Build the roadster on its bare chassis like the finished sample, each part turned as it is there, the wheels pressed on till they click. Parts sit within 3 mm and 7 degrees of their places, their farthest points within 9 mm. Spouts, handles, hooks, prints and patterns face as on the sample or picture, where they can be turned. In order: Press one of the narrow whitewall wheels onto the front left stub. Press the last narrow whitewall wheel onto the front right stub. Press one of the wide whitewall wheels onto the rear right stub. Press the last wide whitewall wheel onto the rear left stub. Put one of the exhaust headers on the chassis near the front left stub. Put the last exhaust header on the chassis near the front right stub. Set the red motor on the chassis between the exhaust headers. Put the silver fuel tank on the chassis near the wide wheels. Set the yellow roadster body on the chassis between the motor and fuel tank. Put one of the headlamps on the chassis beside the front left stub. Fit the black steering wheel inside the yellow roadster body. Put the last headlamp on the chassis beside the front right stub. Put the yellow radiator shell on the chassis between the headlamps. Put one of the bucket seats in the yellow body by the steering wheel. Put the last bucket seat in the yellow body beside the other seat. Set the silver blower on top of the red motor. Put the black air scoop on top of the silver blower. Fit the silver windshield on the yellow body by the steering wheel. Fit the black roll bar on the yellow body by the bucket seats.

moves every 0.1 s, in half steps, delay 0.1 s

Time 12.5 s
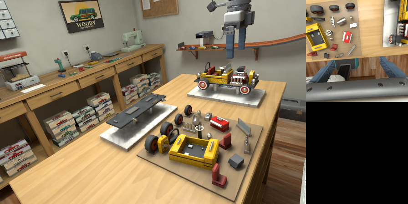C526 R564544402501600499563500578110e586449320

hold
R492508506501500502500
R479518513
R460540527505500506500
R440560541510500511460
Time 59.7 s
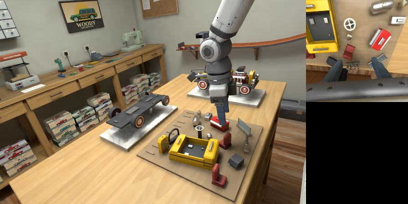C526 R548591374513599494544500590070e569455335

R548552453
R526542476
R511524490499498498500
hold
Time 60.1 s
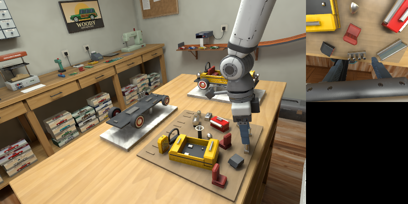C526 R559602364516598492542501591070e568457339

hold
hold
hold
R499514503
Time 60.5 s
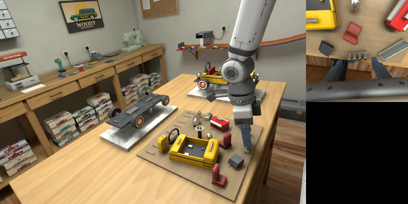C526 R560603363516598492542501591070e567458340

R499528503
R498538501500502500500
R500540500
R502532499
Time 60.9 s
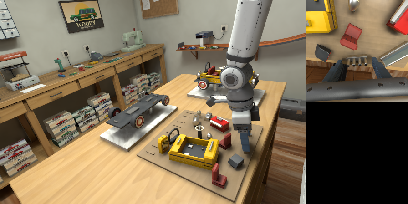C526 R560610363516598492542501591070e563462347

R500522500
R500510500
hold
hold
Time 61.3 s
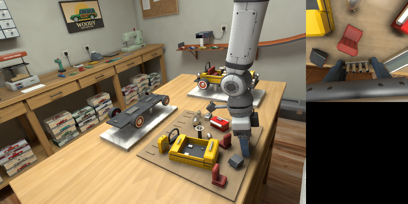C526 R560613363516598492542501591070e561465350

R500500500500500500460
R500500500500500500460
R500500500500500500460
R500500500500500500460
R500500500500500500460
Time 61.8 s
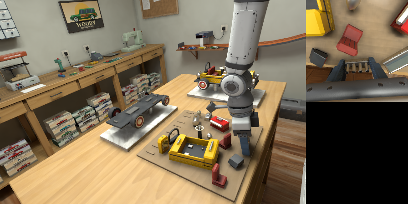C526 R560613363516598492542501591056e561465350

R500500500500500500490
R500500500500500500490
R500500500500500500490
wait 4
R498478501
R496454504
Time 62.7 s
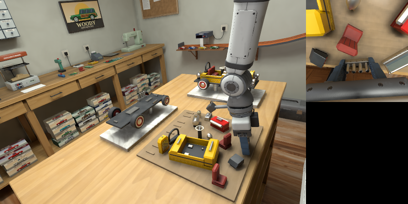C526 R560613363516598491542501591055e561465350

R481426516
R463408534500502500500
R441408557500506500500
R427420573500508500500
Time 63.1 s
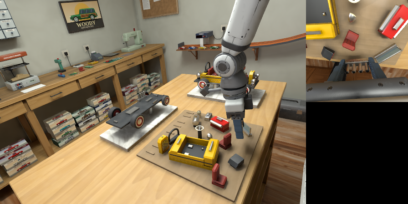C526 R554597369516598492543500590055e567457339

R414438583500508500500
R408450589500508500500
R407462591500510500500
R405470592500510500500
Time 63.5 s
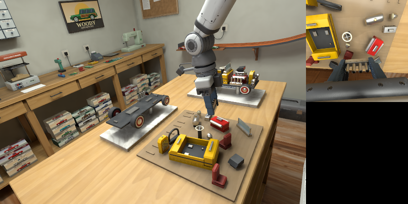C526 R537584386516598491549500587055e565458338

R404478593501510502500
R404484593501510502500
R405490595501510502500
R405498595500510500500
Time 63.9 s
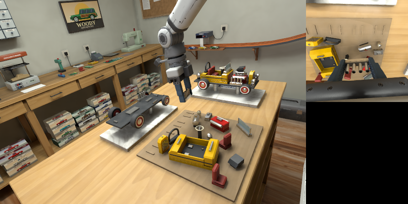C526 R517580406515598490555500583055e555467349

R404506593500510500500
R404516593501510502500
R410528588503508501500
R421538578503506501500
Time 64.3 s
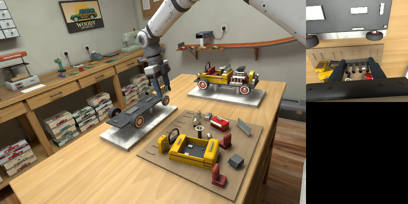C526 R497581425515598488561500579055e543484363

R444544553
R470540529501502502500
R490524512
hold
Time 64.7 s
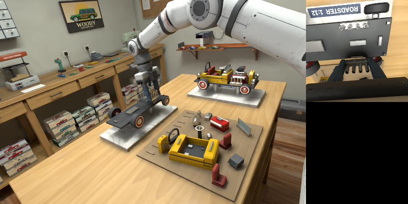C526 R487590435514598488563500578055e534504372

hold
hold
hold
R502506499
R502514499
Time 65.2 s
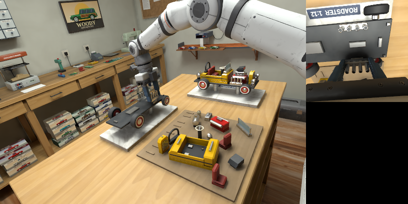C526 R487590435514598489563500578055e534505372

R502518499
R500516500
R500516500
R500516500
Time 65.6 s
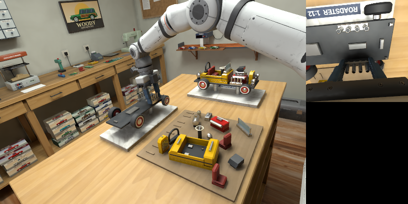C526 R487593435514598489563500578055e534506373

R500514500
hold
hold
R502504499
R502500499500500500510
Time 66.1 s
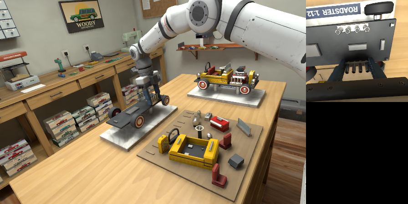C526 R487594435514598489563500578055e534507373

R502500499500500500509
hold
hold
hold
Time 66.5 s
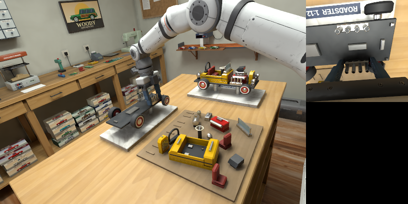C526 R487594435514598489563500578064e534506373

hold
R500480500
R499460498
R503436496
R510426493500496500516
